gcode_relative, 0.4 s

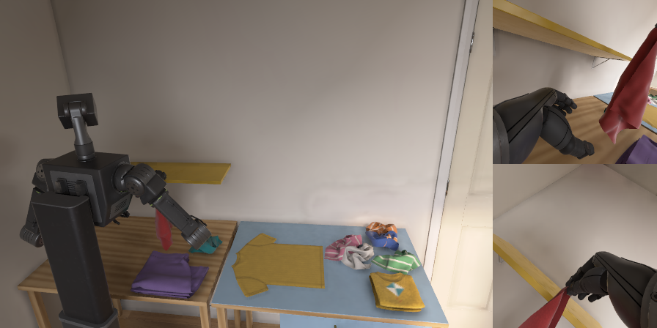R 428 -30 1228, 75 33 -57, 52 23 82, 0, tips 11 36 105, 18 42 105, 2 39 106, -10 38 102, -23 40 92. L 391 194 1001, 2 -83 -56, -98 9 -17, 62, tips 13 -2 104, 17 -77 106, 3 -76 105, -11 -77 102, -23 -78 91. Base. Camera -928 -1002 1906, 87 33 -36, 33 -94 -5

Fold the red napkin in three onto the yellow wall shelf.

T1 G91 G1 X2.5 Y-1.2 Z7.8 A0.1 B0.2 C12.3 S0.0
T2 G91 G1 X0.2 Y-0.3 Z0.0
